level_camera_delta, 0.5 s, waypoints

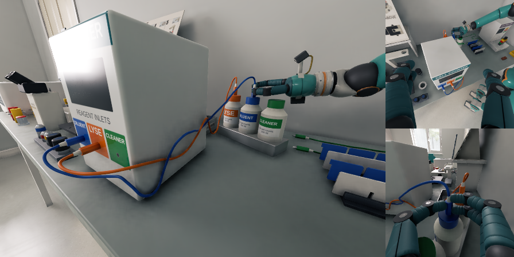R 179 33 440, -88 13 46, 45 -7 89, 5, tips 0 -13 128, 12 8 131, -12 9 130. L -246 -216 201, 69 58 43, 53 0 -85, 126, tips 0 75 145, 12 -74 147, -12 -74 147. Base. Camera 198, 0 33 94, 100 0 0

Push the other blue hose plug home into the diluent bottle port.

R502498500499501499495t500505496i500500496m500498497 B500499500
